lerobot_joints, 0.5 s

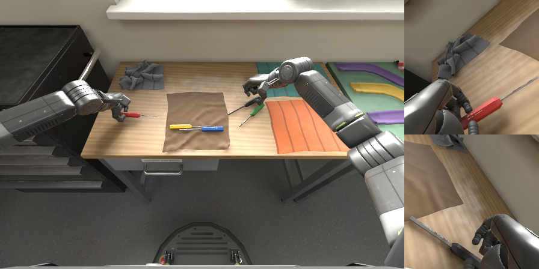R joints 60 33 -52 70 64 -59 -11, 631 -204 810, 0 0 -100, 82 57 0, 13, tips 18 28 106, 17 68 108, 7 44 74, -10 41 66, -21 39 59. L joints 68 58 -80 97 48 -52 49, 552 300 801, 0 0 -100, -100 3 0, 5, tips 18 -32 106, 18 -60 108, 7 -45 63, -11 -43 56, -22 -42 51. Torso joints 260. Base. Head 0 52. Camera 101 1 1337, 56 0 -83, 0 -100 0
{"right_j1.pos": 59.8, "right_j2.pos": 33.3, "right_j3.pos": -51.7, "right_j4.pos": 69.6, "right_j5.pos": 64.0, "right_j6.pos": -58.6, "right_j7.pos": -10.8, "right_grip.pos": 13, "right_thumb_x.pos": 17.5, "right_thumb_y.pos": 28.0, "right_thumb_z.pos": 105.7, "right_index_x.pos": 17.2, "right_index_y.pos": 67.8, "right_index_z.pos": 108.0, "right_middle_x.pos": 6.7, "right_middle_y.pos": 43.8, "right_middle_z.pos": 73.8, "right_ring_x.pos": -9.7, "right_ring_y.pos": 40.6, "right_ring_z.pos": 66.1, "right_little_x.pos": -21.3, "right_little_y.pos": 39.3, "right_little_z.pos": 59.3, "left_j1.pos": 68.3, "left_j2.pos": 57.8, "left_j3.pos": -80.3, "left_j4.pos": 96.5, "left_j5.pos": 47.8, "left_j6.pos": -51.7, "left_j7.pos": 48.8, "left_grip.pos": 6, "left_thumb_x.pos": 17.9, "left_thumb_y.pos": -32.3, "left_thumb_z.pos": 106.2, "left_index_x.pos": 18.1, "left_index_y.pos": -60.1, "left_index_z.pos": 107.6, "left_middle_x.pos": 6.6, "left_middle_y.pos": -45.1, "left_middle_z.pos": 62.5, "left_ring_x.pos": -10.5, "left_ring_y.pos": -42.5, "left_ring_z.pos": 55.9, "left_little_x.pos": -22.1, "left_little_y.pos": -41.6, "left_little_z.pos": 51.0, "t1.pos": 259.6, "forward.pos": 0.0, "left.pos": 0.0, "turn_left.pos": 0.0, "pan.pos": 0.0, "tilt.pos": 51.9}

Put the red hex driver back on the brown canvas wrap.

{"right_j1.pos": 58.2, "right_j2.pos": 36.3, "right_j3.pos": -50.9, "right_j4.pos": 73.4, "right_j5.pos": 67.7, "right_j6.pos": -59.7, "right_j7.pos": -15.6, "right_grip.pos": 18, "right_thumb_x.pos": 16.6, "right_thumb_y.pos": 25.2, "right_thumb_z.pos": 106.9, "right_index_x.pos": 17.0, "right_index_y.pos": 69.4, "right_index_z.pos": 108.0, "right_middle_x.pos": 6.6, "right_middle_y.pos": 43.8, "right_middle_z.pos": 73.9, "right_ring_x.pos": -9.7, "right_ring_y.pos": 40.6, "right_ring_z.pos": 66.3, "right_little_x.pos": -21.1, "right_little_y.pos": 39.3, "right_little_z.pos": 59.4, "left_j1.pos": 69.1, "left_j2.pos": 56.1, "left_j3.pos": -79.5, "left_j4.pos": 99.7, "left_j5.pos": 46.1, "left_j6.pos": -56.4, "left_j7.pos": 52.5, "left_grip.pos": 0, "left_thumb_x.pos": 17.4, "left_thumb_y.pos": -36.4, "left_thumb_z.pos": 103.2, "left_index_x.pos": 19.1, "left_index_y.pos": -52.6, "left_index_z.pos": 103.9, "left_middle_x.pos": 6.7, "left_middle_y.pos": -44.4, "left_middle_z.pos": 63.4, "left_ring_x.pos": -10.7, "left_ring_y.pos": -42.7, "left_ring_z.pos": 55.6, "left_little_x.pos": -21.7, "left_little_y.pos": -41.7, "left_little_z.pos": 51.1, "t1.pos": 259.6, "forward.pos": -0.1, "left.pos": 0.0, "turn_left.pos": 0.0, "pan.pos": -0.1, "tilt.pos": 51.9}
